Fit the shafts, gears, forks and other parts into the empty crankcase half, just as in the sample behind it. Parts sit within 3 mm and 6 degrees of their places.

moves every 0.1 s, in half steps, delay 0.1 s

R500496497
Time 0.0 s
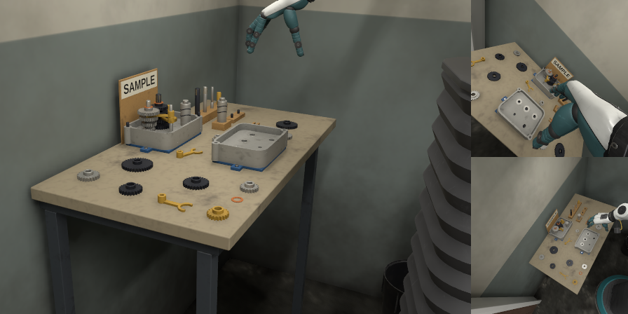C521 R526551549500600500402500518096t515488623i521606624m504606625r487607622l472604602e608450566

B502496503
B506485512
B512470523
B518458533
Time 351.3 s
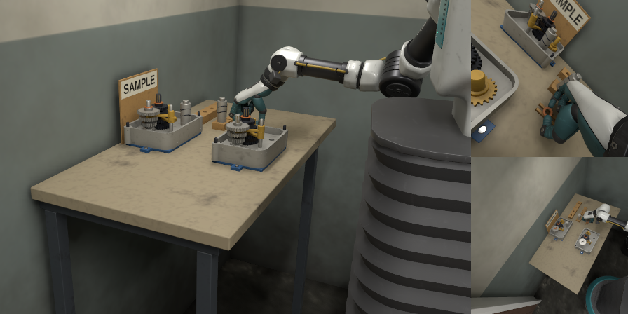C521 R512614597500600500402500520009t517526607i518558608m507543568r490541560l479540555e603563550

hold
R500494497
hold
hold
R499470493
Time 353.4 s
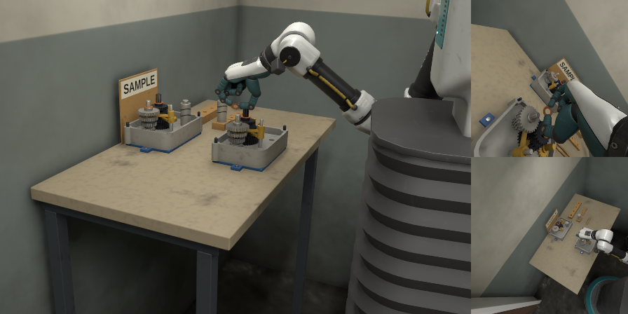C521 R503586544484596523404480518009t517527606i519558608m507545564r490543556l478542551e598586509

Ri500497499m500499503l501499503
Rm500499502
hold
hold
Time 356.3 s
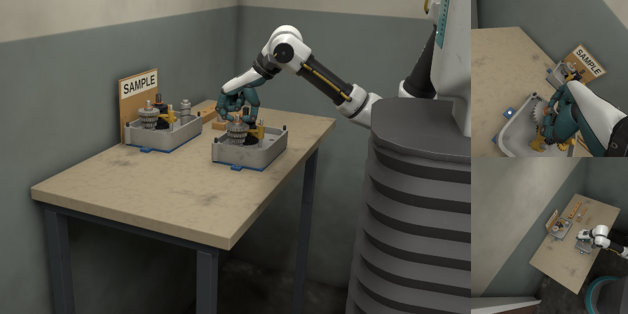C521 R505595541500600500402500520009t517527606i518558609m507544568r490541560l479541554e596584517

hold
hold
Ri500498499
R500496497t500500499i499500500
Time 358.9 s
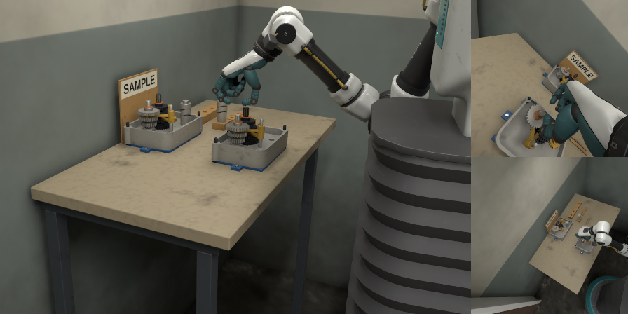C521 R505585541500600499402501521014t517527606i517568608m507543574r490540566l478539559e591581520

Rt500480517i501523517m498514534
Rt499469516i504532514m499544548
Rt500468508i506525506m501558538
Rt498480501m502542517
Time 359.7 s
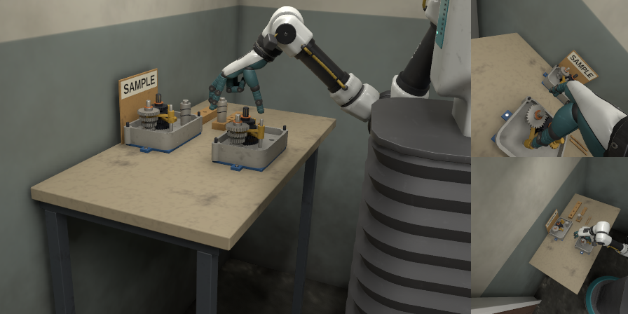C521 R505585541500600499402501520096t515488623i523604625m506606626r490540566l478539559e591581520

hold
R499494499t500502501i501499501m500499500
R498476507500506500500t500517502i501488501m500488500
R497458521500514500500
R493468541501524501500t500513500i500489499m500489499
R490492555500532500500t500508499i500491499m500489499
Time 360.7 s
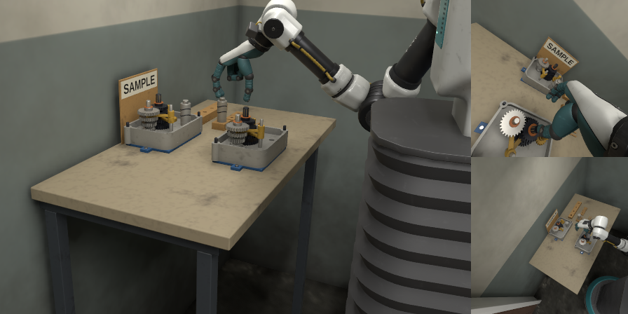C521 R502581558500600499414501551053t515512625i524580625m506582625r490540566l478539559e586576528

R491506562503538500500t500503500m500497500
R489506563501538501500t500503500
R489506563500536500500t500503500i500498500m500497500
R489508563501536499500i500499500m500499500
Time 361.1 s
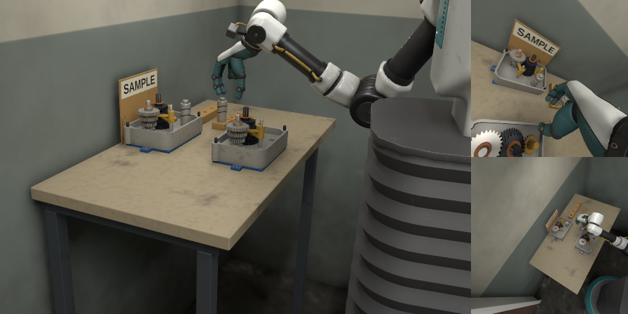C521 R499583572500600499432500573047t515516625i524577625m506577625r490540566l478539559e581573530

R489506563503538500500t500501500
R489506560503538500500i500501500
R489506560501538501500
R489506563501536501500
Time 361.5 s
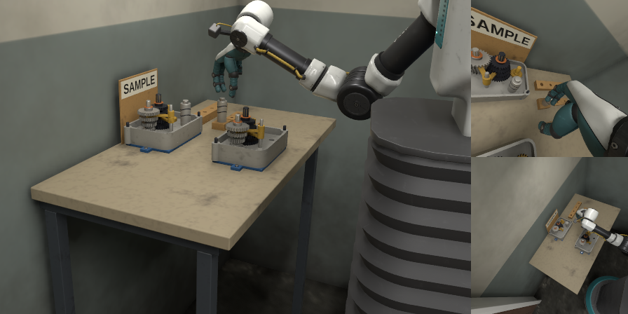C521 R497585585500600500451500587044t515517625i524576625m506576625r490540566l478539559e575570531

R489506563501536499500
R489506560501536499500
R491516548503530500500
R495522534503522500500
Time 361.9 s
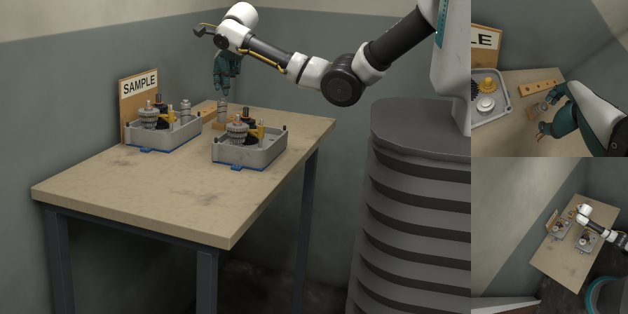C521 R494588600500600500479501598045t515517625i524577625m506576625r490540566l478539559e563561533

R500514516
hold
R503496497
hold
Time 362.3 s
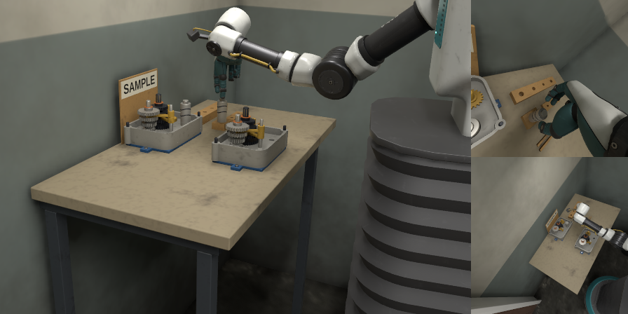C521 R493591603500600500485500599045t515517625i524577625m506576625r490540566l478539559e562560533

hold
hold
R501496499
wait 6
R504526499499502501500
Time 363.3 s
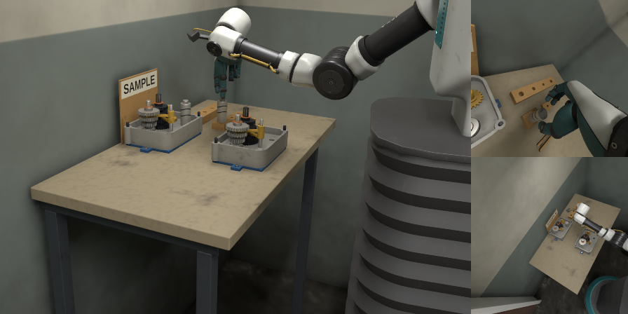C521 R493591603500600500485500599045t515517625i524577625m506576625r490540566l478539559e562560533

R506554500
R507568499
R503558497
R502536496
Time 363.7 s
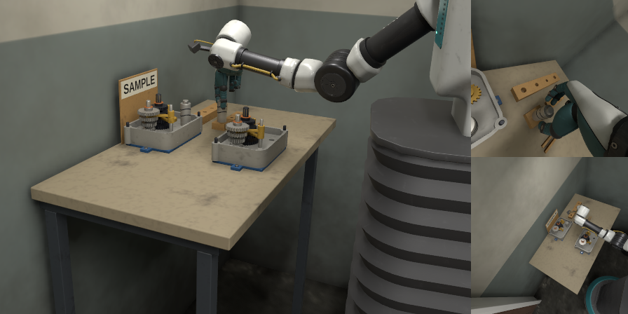C521 R494602604500600499486501599045t515517625i524577625m506576625r490540566l478539559e563562531

R500510497
hold
hold
hold
hold
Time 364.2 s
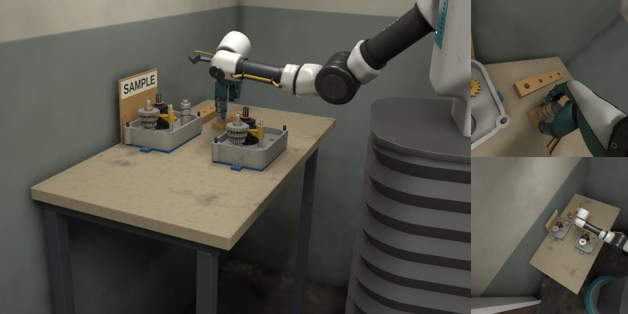C521 R494606604500600500486500599045t515517625i524577625m506576625r490540566l478539559e563562531

Rt500505500i500495500m500495500
hold
Rt500505500i500495500
Rt500505500i500495500m500495500
Ri500495500
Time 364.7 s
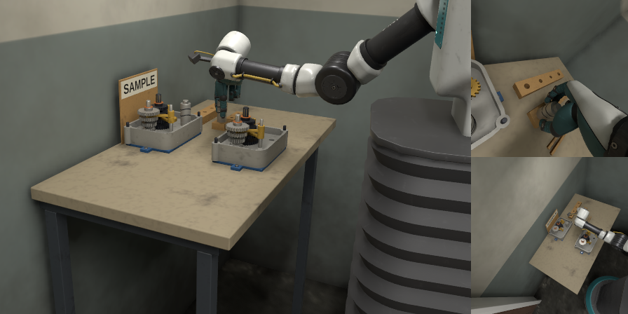C521 R494606604500600500486500599034t515522625i524571625m506571625r490540566l478539559e563562531

Rt500504500i500495500m500495500
Rt500505500i500495500m500495500
Rt499505500i500495500m500495500
Rt499500500i500494500m500495500
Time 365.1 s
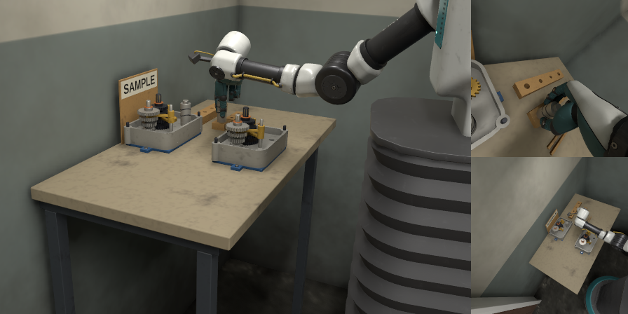C521 R494606603500600500486500599024t515526625i524565626m506565625r490540566l478539559e563562531

Rt500502500i500499500m501500500
Rt501510497i499496498m500497498r500500499l500500499
Rt502519494i498493497m500494497r500500497l500500497
Rt502524492i498490497m499491496l501500497
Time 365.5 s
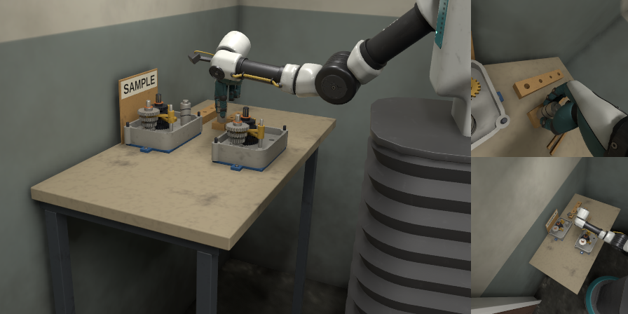C521 R494606603500600500486500599021t515528624i524564625m506564625r490540565l478539558e563562531

Rm500490496r500500497
Rt502521493r500500497l501501498
Rl501501498
Rr500500497l500500498
Rr500500497l500500498
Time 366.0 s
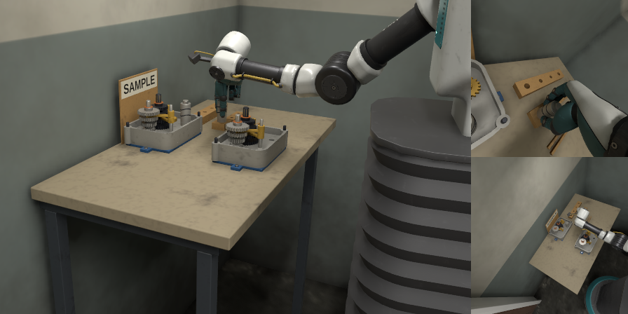C521 R494606603500600500486500599020t516529624i524564625m506564625r491540561l479540555e563562531

hold
Rr499501498l500501498
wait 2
Rm499490496r500501499l500501499
hold
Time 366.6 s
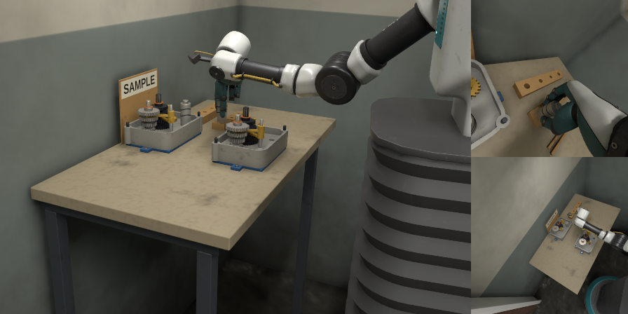C521 R494606603500600500486500599020t516529624i524564625m506564625r490541558l479541552e563562531

hold
R503490497i498489496r500501499l500500499
R503484497
R501466499
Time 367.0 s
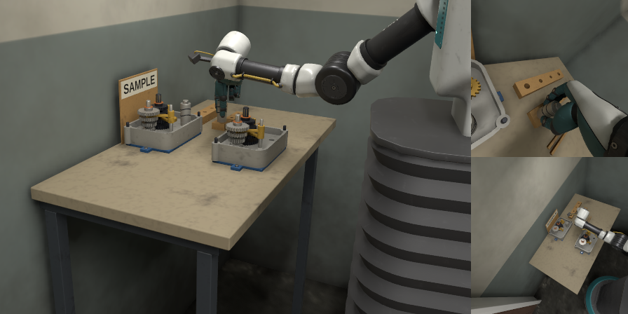C521 R494605603500600500486500599020t516529624i524564625m506564625r490542557l478542551e563563531

R501452499
R501458499
hold
hold
